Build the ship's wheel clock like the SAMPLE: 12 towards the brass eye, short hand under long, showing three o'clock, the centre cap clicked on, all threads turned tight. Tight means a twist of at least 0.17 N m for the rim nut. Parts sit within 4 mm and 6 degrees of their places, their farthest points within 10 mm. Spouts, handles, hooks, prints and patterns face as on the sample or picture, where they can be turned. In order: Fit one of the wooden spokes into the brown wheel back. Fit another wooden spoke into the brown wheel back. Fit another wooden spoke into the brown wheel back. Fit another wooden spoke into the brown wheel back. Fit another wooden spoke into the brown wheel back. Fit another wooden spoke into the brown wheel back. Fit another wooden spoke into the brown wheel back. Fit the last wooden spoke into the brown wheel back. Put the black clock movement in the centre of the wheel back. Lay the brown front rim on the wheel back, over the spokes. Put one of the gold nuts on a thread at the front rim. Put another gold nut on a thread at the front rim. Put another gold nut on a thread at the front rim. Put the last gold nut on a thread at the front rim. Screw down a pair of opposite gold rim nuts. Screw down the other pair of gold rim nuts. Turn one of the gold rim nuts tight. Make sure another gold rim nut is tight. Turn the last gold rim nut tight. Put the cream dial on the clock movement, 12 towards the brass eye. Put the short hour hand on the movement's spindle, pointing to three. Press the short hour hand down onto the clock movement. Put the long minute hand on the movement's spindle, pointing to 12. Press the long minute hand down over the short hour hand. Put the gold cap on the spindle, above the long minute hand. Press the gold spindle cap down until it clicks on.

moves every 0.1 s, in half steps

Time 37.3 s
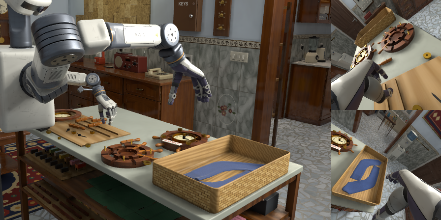C515 R519560527500600500584500555096t515488623i521606624m504606625r487607622l472604602e442513452 L429628688502600500421502561016t515475624i515431625m506457574r490459566l478461560e330571697

L416500604500514503500
L417500603500512503500
L421500598500512503500
L436506582500510503500
L457516553500508503500
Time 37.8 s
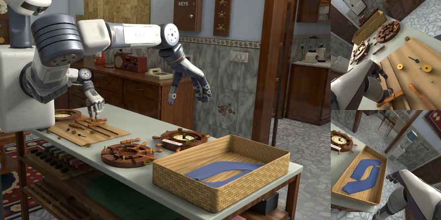C515 R519560527500600500584500555096t515488623i521606624m504606625r487607622l472604602e442513452 L408628712501600500428501569016t515475624i515431625m506457574r490459566l478461560e322565696

L480518525
hold
hold
hold
hold
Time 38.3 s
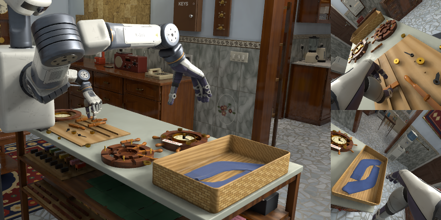C515 R519560526500600500584500555096t515488623i521606624m504606625r487607622l472604602e442513452 L406631715500600500429500570016t515475624i515431625m506457574r490459566l478461560e322566696

L502510501
L504522501
L504538501
L503546503501500498500t500496500i500503500
L502542501
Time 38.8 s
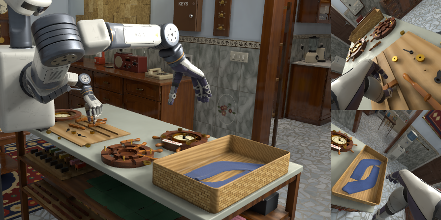C515 R519560526500600500584500555096t515488623i521606624m504606625r487607622l472604602e442513452 L406636715500600500429500570016t515474624i515431625m506457574r490459566l478461560e324569696

L500530500i500503500
Lt500497500i500504500
L498504499t500497500
Li500504500
Lt500497500i500504500
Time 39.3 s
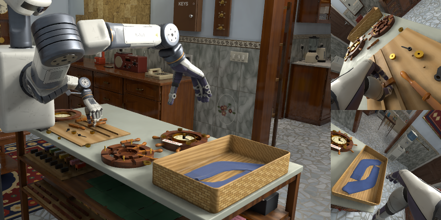C515 R519560526500600500584500555096t515488623i521606624m504606625r487607622l472604602e442513452 L406641715500600501429500571007t515468624i516437625m506456574r490459566l478461560e325570695

Lt500497500i500504500
Li500504500
Lt499497500i500504500
L500492500t500498499i501503499
L500480500t500493498i501507498m500500497r500500498l501499498
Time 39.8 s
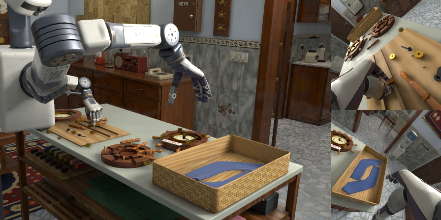C515 R519560526500600500584500555096t515488623i521606624m504606625r487607622l472604602e442513452 L406640715500600500429500571004t515467624i516440626m506456574r490459566l478461560e325570695

L508460491498494499500t501489496i501510496r500500497
L519438474498484499500t501490497m500500497r500500497l501500497
L534438445500472500500t502489497i502510497m500500497r500500497l501500497
L551456418500464500500m500500497r500500497e478470498
L564482398498460499500m500500497r500500497l500500498
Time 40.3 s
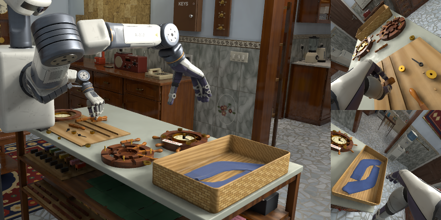C515 R519560527500600500584500555096t515488623i521606624m504606625r487607622l472604602e442513453 L411629708500600500421500561002t515465624i516441625m506456570r490459562l479460556e320564695

L569494392500460497500t501490497m500500497r500500497l500500498
L568500390500460497500
L567500392500458497500m500500497r500499497l500499498
L567500392500458500500
L571500390501458498500m500500497l500499498
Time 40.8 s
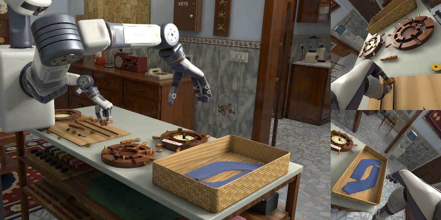C515 R519560527500600500584500555096t515488623i521606624m504606625r487607622l472604602e442513453 L428628682501600501405501530002t516465624i516441625m506456566r490459558l479460553e326568696

L571500393501458498500
L570500394500458497500m500499498r500499499l500499499
L570498394501458498500
L567500395501458498500
L566500396501458498500
